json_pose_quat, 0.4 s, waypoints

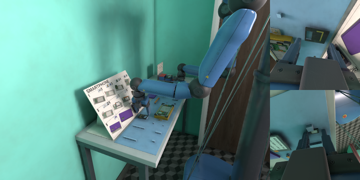R 345 -265 799, 5 29 -96, -99 17 0, 34. L 513 112 825, -2 -33 -94, 100 -7 0, 70. Base. Camera 210 917 1309, 37 -85 -36, -92 -38 -5
{"right": {"position": [0.345, -0.265, 0.799], "rotation": [0.114, -0.636, 0.757, 0.095], "gripper": 0.034}, "left": {"position": [0.513, 0.112, 0.825], "rotation": [0.115, 0.721, 0.672, -0.123], "gripper": 0.070}, "base": [0.000, 0.000, 0.000]}

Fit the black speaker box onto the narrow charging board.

{"right": {"gripper": 0.012}}
